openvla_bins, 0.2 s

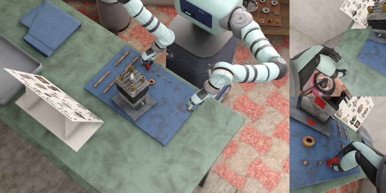R 14 -161 1999, 2 49 87, -97 22 -10, 6, tips 13 26 104, 13 52 105, 6 37 59. L 208 38 1612, 2 48 88, 83 -49 25, 33, tips 13 -17 104, 20 -63 105, 6 -63 105. Base. Camera 1719, -2 -48 -87

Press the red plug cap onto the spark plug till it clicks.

128 128 128 128 128 128 0 128 128 128 128 128 128 128 128 127 128 128 128 128 128 128 107 128 128 128 128 128 128 128 128 128 128 128 128
